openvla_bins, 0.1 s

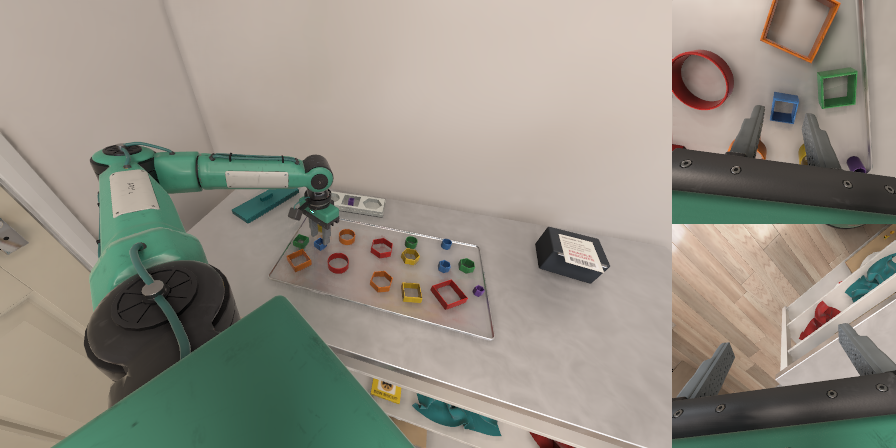R 578 322 65, 0 76 65, -67 -49 56, 110. L -46 36 730, 0 76 65, -72 -45 53, 40. Base. Head 48 41. Camera 552, 0 -76 -65

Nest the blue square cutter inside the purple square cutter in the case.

128 128 128 128 128 128 255 128 131 130 128 128 128 94 128 128 128 128 128
